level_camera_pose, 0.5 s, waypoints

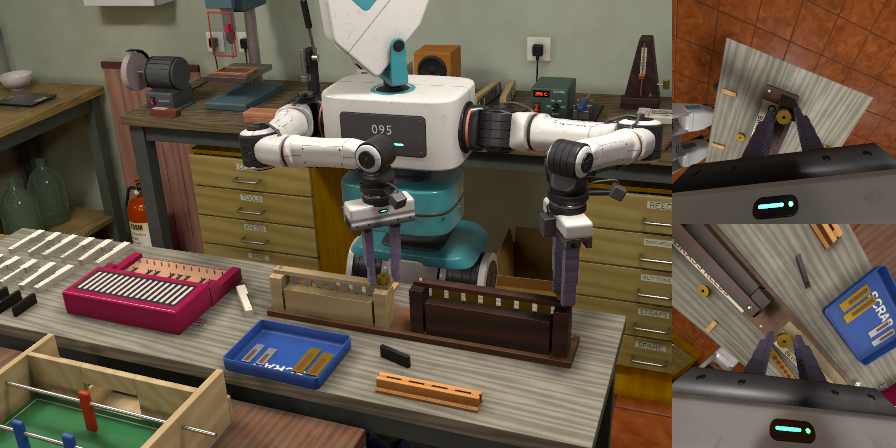R 35 787 1477, 0 100 0, -97 0 -26, 38. L 357 769 1330, 0 100 0, 8 0 -100, 38. Base. Camera 906, -3 41 91, 100 8 0
R509697619500600500403500474038 L589692583500600500508500400038 B500500500

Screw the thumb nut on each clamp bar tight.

R509697619500600500427500431000 L589692583500600499553499415000
